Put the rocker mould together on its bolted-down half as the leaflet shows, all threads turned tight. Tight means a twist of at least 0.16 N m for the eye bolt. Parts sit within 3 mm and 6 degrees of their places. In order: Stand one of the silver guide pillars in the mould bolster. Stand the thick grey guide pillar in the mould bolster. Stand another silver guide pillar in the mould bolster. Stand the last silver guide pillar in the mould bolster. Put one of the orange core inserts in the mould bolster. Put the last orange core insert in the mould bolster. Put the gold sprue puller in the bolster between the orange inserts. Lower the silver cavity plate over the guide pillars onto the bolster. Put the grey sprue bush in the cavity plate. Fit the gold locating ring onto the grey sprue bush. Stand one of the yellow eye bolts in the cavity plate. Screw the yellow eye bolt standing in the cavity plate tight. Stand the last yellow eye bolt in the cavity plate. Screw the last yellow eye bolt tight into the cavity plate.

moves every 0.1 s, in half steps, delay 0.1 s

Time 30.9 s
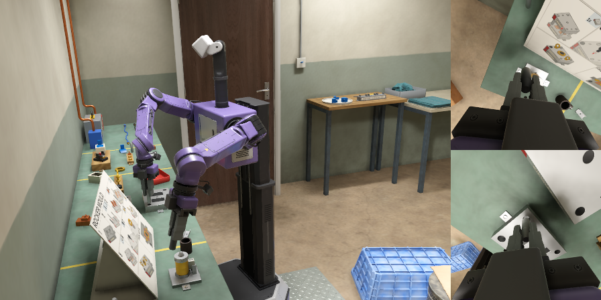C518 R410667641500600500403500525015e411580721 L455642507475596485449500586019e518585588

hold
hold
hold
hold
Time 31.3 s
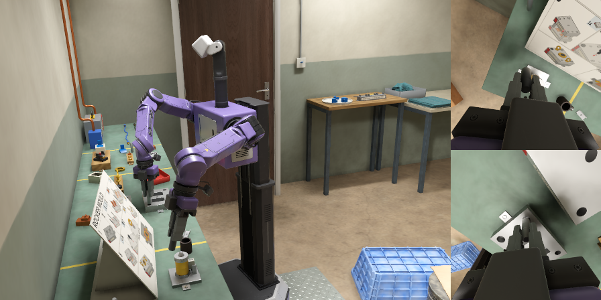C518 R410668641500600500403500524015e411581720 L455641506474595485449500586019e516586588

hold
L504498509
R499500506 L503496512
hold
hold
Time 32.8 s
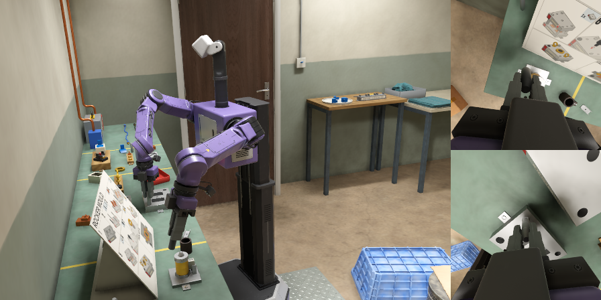C518 R410669641500600501403500524015e411581720 L455641507472595488459500591019e516587587

L504498509500524500500
L503498512500524500500
L504498509498524500500
L504498509498524500500
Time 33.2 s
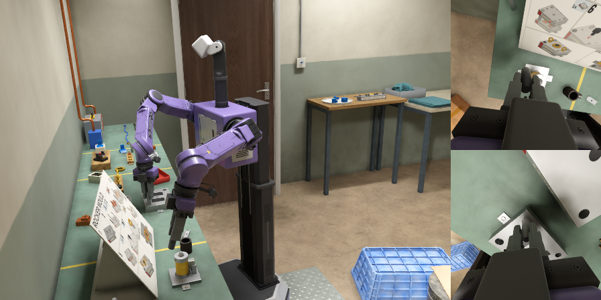C518 R410670641500600501403500524015e411582720 L455641507471595492473500596019e514589587

L505500511500524500500
L505498511500524500500
L503498512500522500500
L505498511500522500500
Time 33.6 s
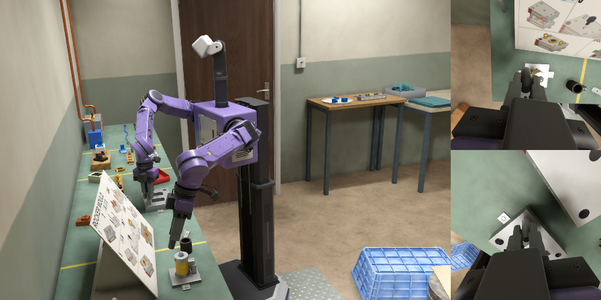C518 R410670641500600501403500524015e411582720 L455641507470595497488500599019e510591586

L505498511500524500500
L505500511500524500500
L505500513500524500500
L482522537508532498500e385582516
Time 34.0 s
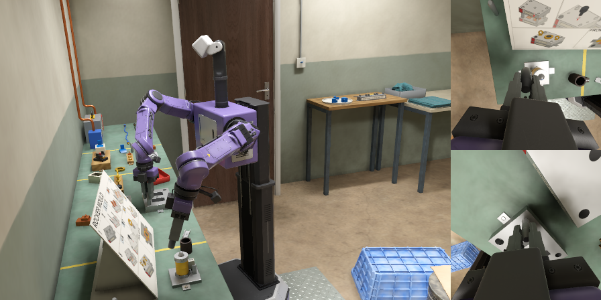C518 R410670641500600501403500524015e411582720 L455641507470595501502499600019e505594586

Re495516497 L504502518500516500500e395578515
hold
R501502504500500498500
hold
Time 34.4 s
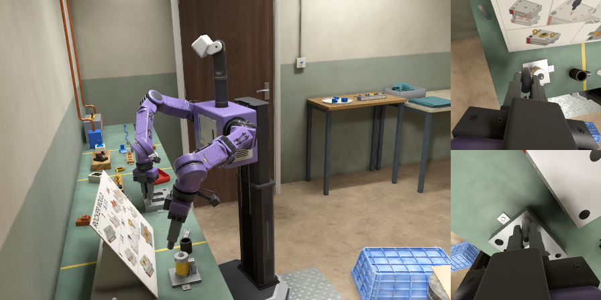C518 R410670641501600501403501524015e411583720 L454642508470595504510499600019e491604588

R503498503
hold
hold
hold
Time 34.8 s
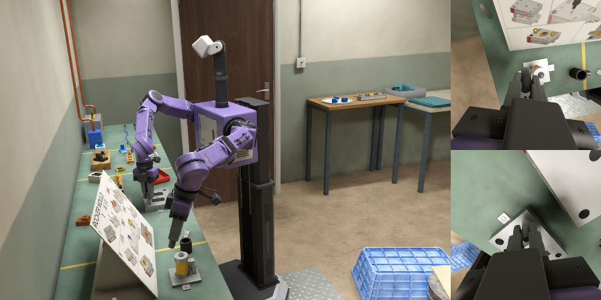C518 R410670641501600501403501524015e411583720 L455642508470595504509499600019e491604588

R503500503
R503500503
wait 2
R503510503
R503516503
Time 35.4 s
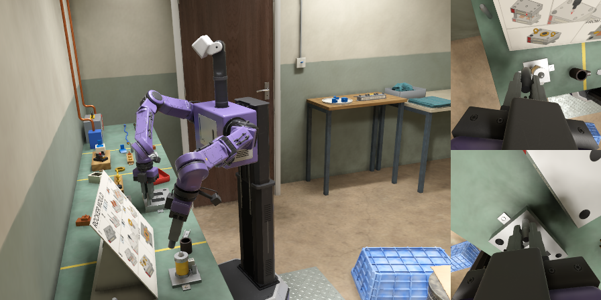C518 R410670641501600501403501525015e411583720 L455641508470595504509499600019e491604588

R503524503
R503524503500500500513
R503518503
hold
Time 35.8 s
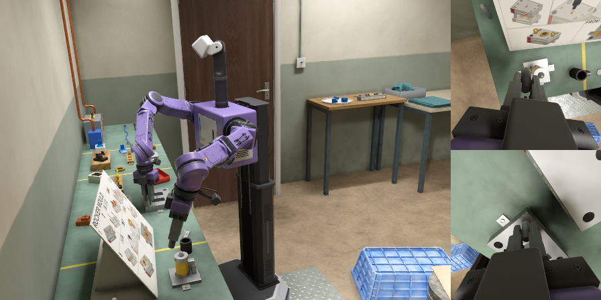C518 R410674641501600501403501525028e411585719 L455641508470595504509499600019e491604588

hold
R501498504
R501486504
R501468504
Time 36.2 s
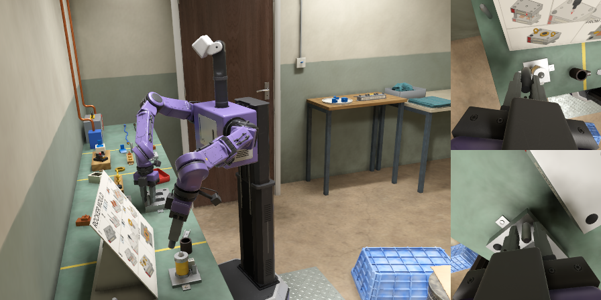C518 R410674641501600501403501525028e411584719 L455641508470595504509499600019e492604588

R502446508
R498432519
R487436552
R474452588500500500512e464458578
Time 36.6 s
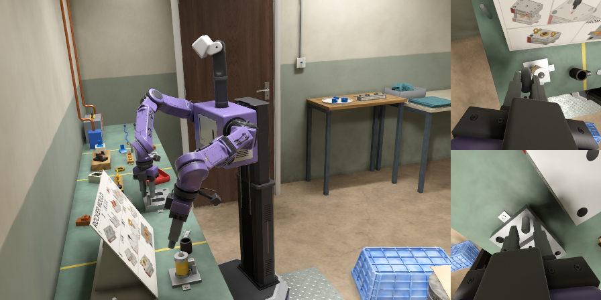C518 R410667642501600501403501525028e411580721 L455642508470595504509499600019e492604588

R465472618e455462600
R460486634e453468611
R458496643e460476615
R458500643e467482618
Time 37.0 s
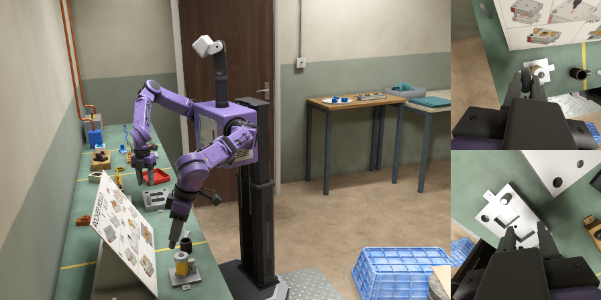C518 R403660661500600500403500524040e404570742 L455642508470595504509499600019e491604588

R460502642e472490621
R462502642e478496622
R462502642e485502624
R460504644e493510625
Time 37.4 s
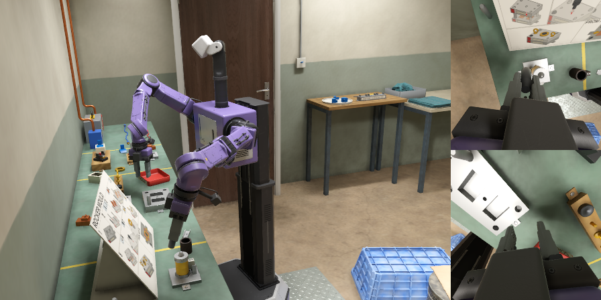C518 R396660684501600500403501525040e401567763 L455642508470595504509499600019e491604588

R458504643e500518627
R458504643e508524627
R458504643e514532628
R460504642502502500500e522540626
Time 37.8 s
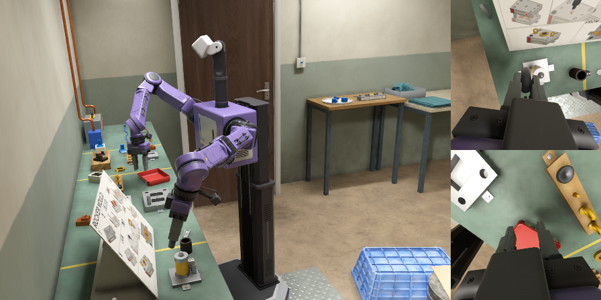C518 R389660707501600500403501525040e403570787 L455641508470595504509499600019e492604588

R460504644502512500500e532546624
R460504644502522502500e541554618
R458502645502534502500e547564610
R460502644502538500500e552590611
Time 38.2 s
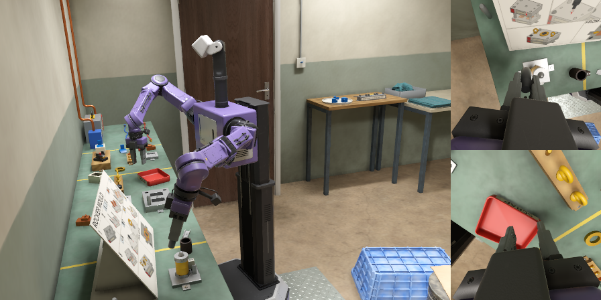C518 R382660730501600499405501532040e411580810 L455641508470595504509499600019e491604588

R461502646502542500500e555640611
R465504645502542500500e556700594
R464506643502542500500e557710561
R462508642502542500500e556664531
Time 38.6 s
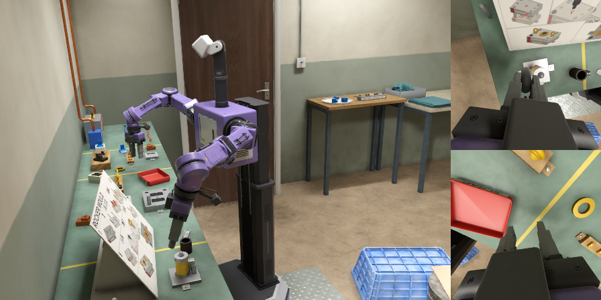C518 R375660753500600499415501553040e421613827 L455641508470595504509499600019e491604588

R463508648504544499500e558586522
R464506649504544499500e551542517
R463504648504544499500e540522514
R461504648504542499500e528522506
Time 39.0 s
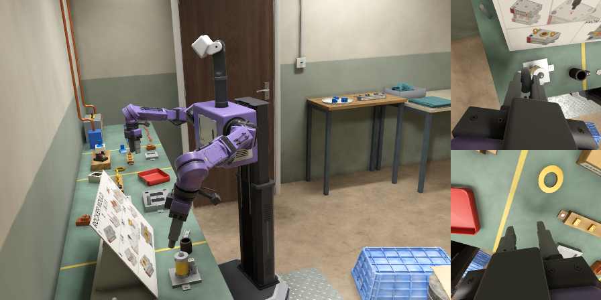C518 R368660775500600498430501572040e432628831 L455641508470595504509499600019e491604588

R461504646504542499500
R460504644502542500500
R462502644502542500500
R462502642502542500500
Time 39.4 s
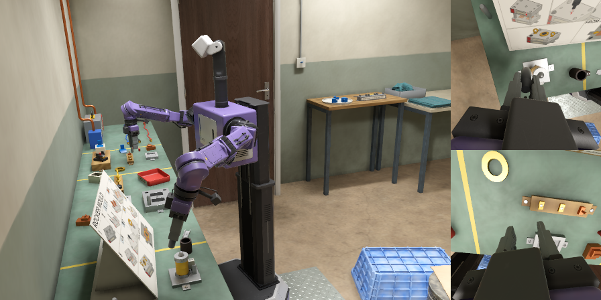C518 R360661799500600499450501586040e437631832 L455641508470595504509499600019e491604588

R462502642502542500500
R462502642502542500500
R460504642502542500500
R462506640502542502500
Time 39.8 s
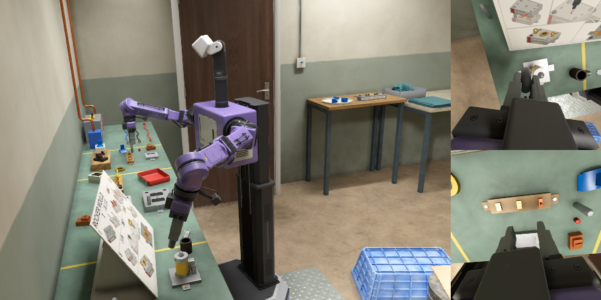C518 R354661819501600499469502595040e436630832 L455641508470595504509499600019e491604588

R464510633502540502500
R469512620502536502500
R480520586504528501500
R489524554504518501500
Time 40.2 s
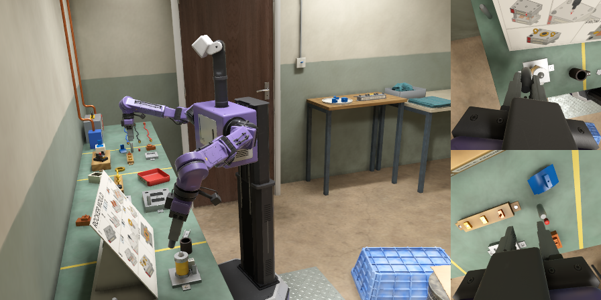C518 R347662843501600498493502600040e430623831 L455641508470595504509499600019e491604588

R497522525
R502512510
hold
hold
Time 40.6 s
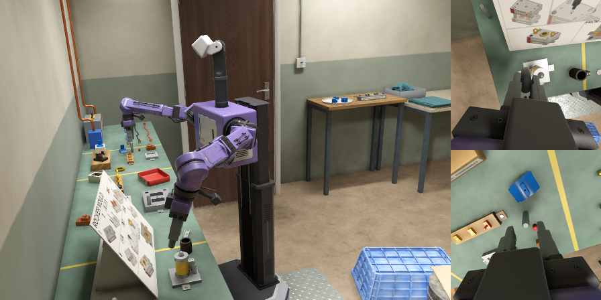C518 R346665847500600500499500600040e429623831 L455641508470595504509499600019e491604588

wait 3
R506502499
R507502496
hold
hold
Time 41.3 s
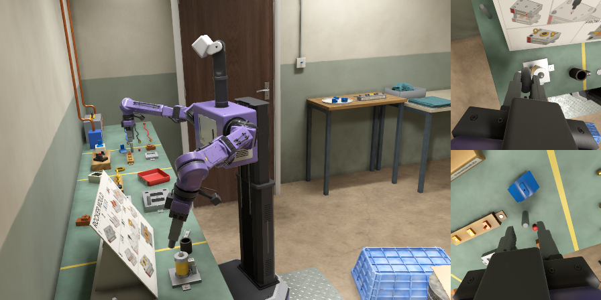C518 R346666847500600500499500600040e430623831 L455641508470595504509499600019e491604588

R504500499
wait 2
R502512500
R502524500
R502542502
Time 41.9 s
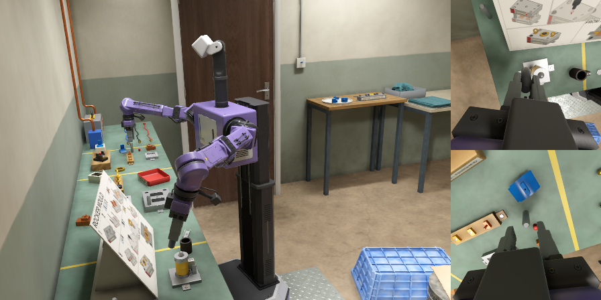C518 R346666847500600500499500600040e429623831 L455641508470595504509499600019e491604588

R504552501
R504550501
R504538501e491500496
R504522499
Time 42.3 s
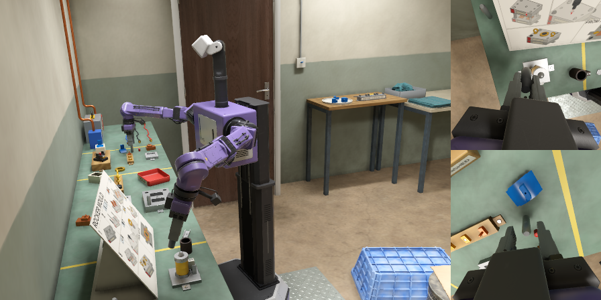C518 R346674847500600500499500600040e430624831 L455641508470595504509499600019e491604588

hold
hold
R506502501498500500460
hold
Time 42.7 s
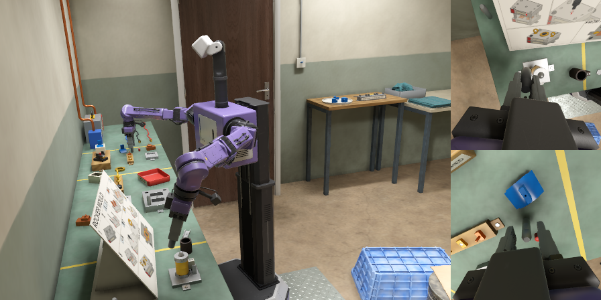C518 R346676847500600500499500600040e430625830 L455641508470595504509499600019e492604588

hold
R504502499
hold
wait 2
R504488499 L501500514
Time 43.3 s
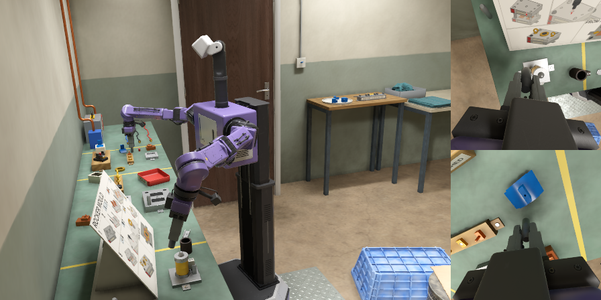C518 R346676847500600499499501600015e430625830 L455641508470595504509499600019e492604588

R504472499 L499498515
R505452497 L508486508496496501500e583428488
R508440492 L506498525498500500500e618408486
R511430483 L509504541
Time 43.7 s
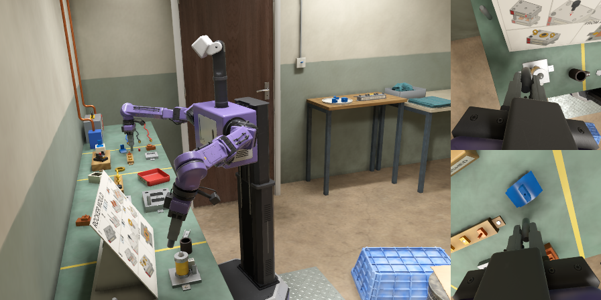C518 R345672847500600499499501600015e430625831 L454641508471596503509499600019e493602588

R519426465 L505510570
R522426444 L499502586
R527438418 L491502608500502498500
R534452396 L487500626499504496500
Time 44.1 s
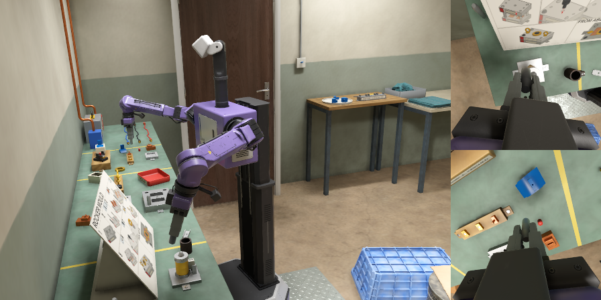C518 R348658840499600500499500600015e431624831 L454641518470595502509500600019e522587588

R541470380 L490500638501504494500
R547484369e509502504 L491500643500506492500e558502512
R548496364 L493504643500506490500e546520506
R545500363 L491506643500506490500e534548497
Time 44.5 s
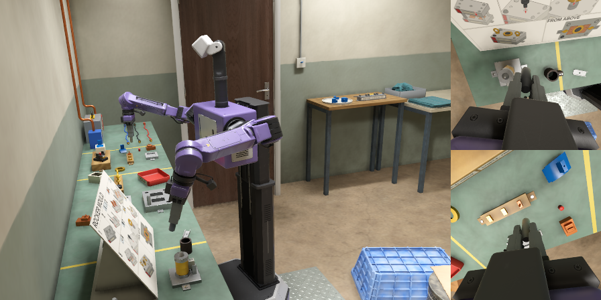C518 R354653821499600500499500600015e435626833 L451642539474596502511501599019e537589590

R545502363 L491506641500506490500e521558491
R547502362 L491508641500504490500e508546492
R548502364 L487498636498504492500e497522495
R548502364 L487504636498504492500e485498495
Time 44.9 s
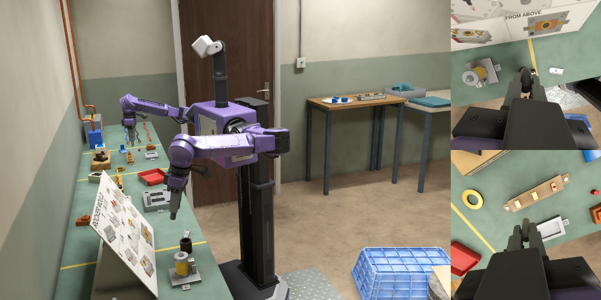C518 R360653798499600500499500600015e435624833 L448644563479598502514501599019e541601589

R546502367 L486514638500506490500e472480494
R546502365 L481516637500506490500e464462494
R548502364 L480520638500506490500e452446494
R548500364 L477522636500506492500e440432497
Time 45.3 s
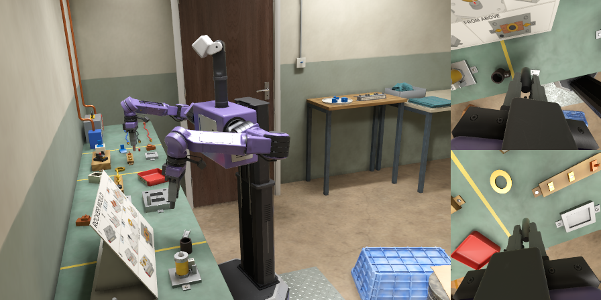C518 R367653775500600500499500600015e428618831 L444645585484599500517502599019e538599588

R548500364 L477524636500506492500e427420502
R546502365 L475524635500506490500e411414506
R546502365 L472526633500506490500
R546502365 L470528634500506490500
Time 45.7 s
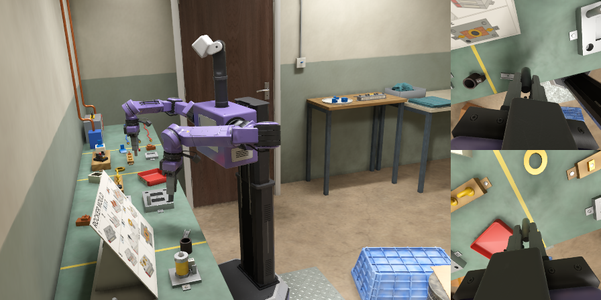C518 R375653752500600500499500600015e417605824 L439649607490599500520502598019e527586588

R546502365 L468532634500504490500
R546500365 L468534634500504492500
R544500367e429424383 L470540632500504492500
R543500372e436440379 L471548627500506492500
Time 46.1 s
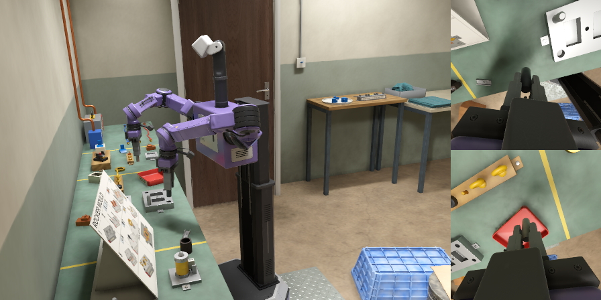C518 R381653733500600501499499600015e408593814 L434653626494600499522503598019e512575592

R539502389 L476558606
R530502415 L482564576501504496500
R519502449 L491560543
R511500475 L497550521
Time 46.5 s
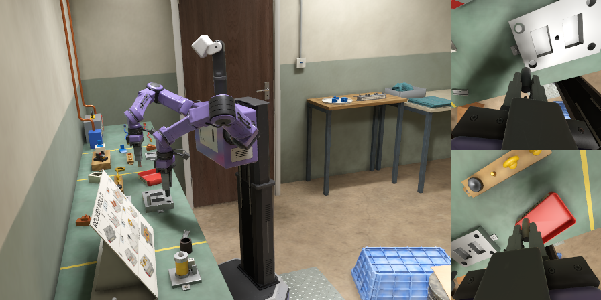C518 R387653712500600500499500600015e399583795 L429663645498600498524502597019e491570601

L502534510
hold
R502500502
hold
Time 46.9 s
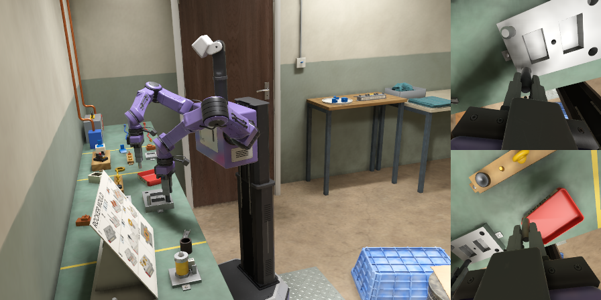C518 R388653710500600499499501600015e399583794 L429669646498600499525502597019e488571601

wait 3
L502502500
R501500504 L502502498
hold
hold
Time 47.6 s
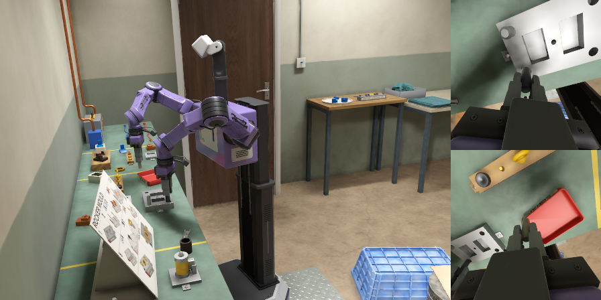C518 R388653710500600499499501600015e399583794 L429669646499600499525502597019e488572601

hold
L502500500
L504498501
L504498501500500498500
L507498503
L505500503
L505502503
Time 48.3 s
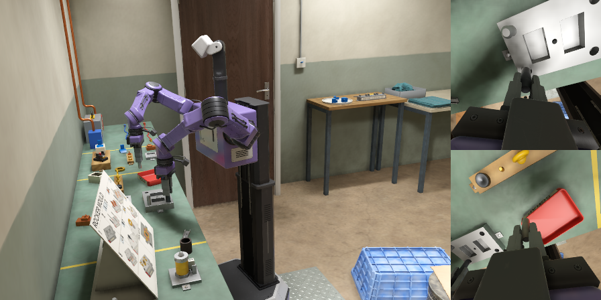C518 R388653710500600499499501600015e399583794 L429669646500600499525501597019e488571601

L503504503
L502506502
L502508502
L502510502
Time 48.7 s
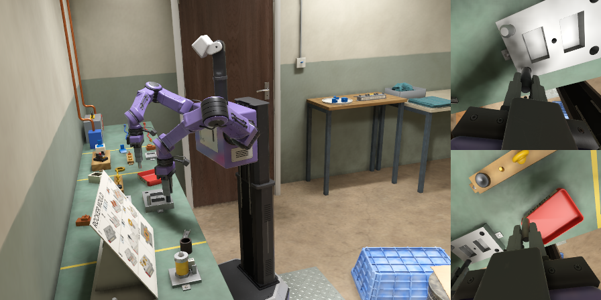C518 R388653710500600499499501600015e399583794 L430669646500600499525501597019e488571601

hold
L502506500
hold
R502500502 L502500500500500500500
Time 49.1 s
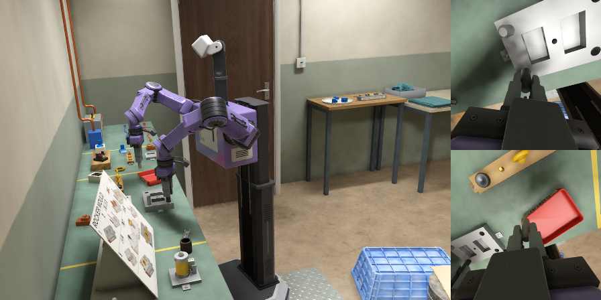C518 R387653710500600499499501600015e399583794 L430670646500600499525501597019e487572601

hold
hold
hold
L504508499
L504518499
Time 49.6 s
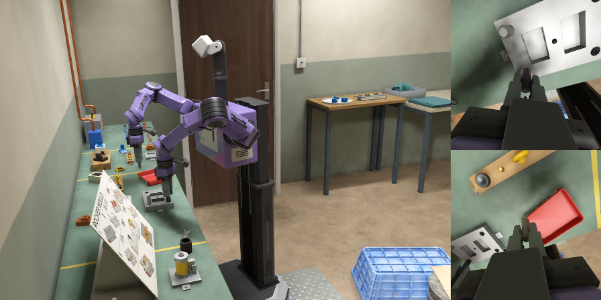C518 R387653710500600499499501600015e399583794 L430670646500600499525501597019e487572601

L504524499e481520498
L502526500498500500513e479520499
L502518500
hold
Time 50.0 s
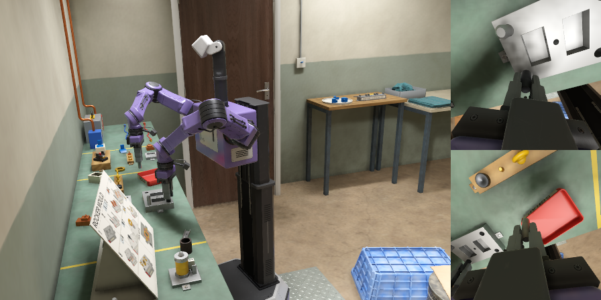C518 R387653710500600499499501600015e399583794 L429674646500600499525501597032e486574601

hold
L502500502
L502486502
R502500500 L502468502
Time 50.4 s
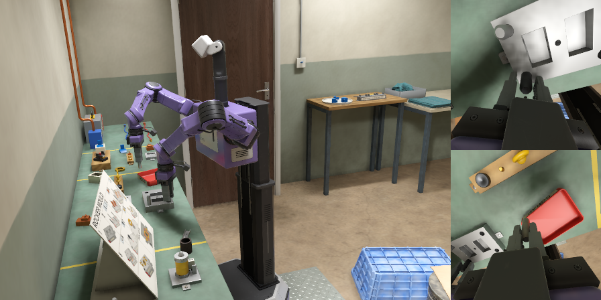C518 R388653710500600499499501600015e399583794 L430674646500600499525501597032e485574601

R508502488 L502440502500504500500
R514504470 L504418499500512500500e532482497
R525506439 L506406488500524500500e544488488
R535510408 L508408474502536498500
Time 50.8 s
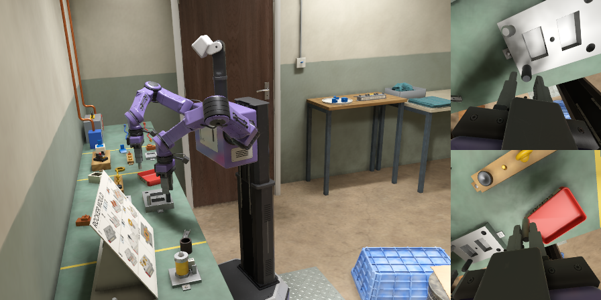C518 R388653707500600499499501600015e398582792 L430664646499600499528502596032e490571601

R544512384e475486370 L514422452502544498500
R547518373500500500500e481494359 L516436433500546498500
R549526370e487506357 L519452420500548500500
R547538379e494516364 L519464412500548500500
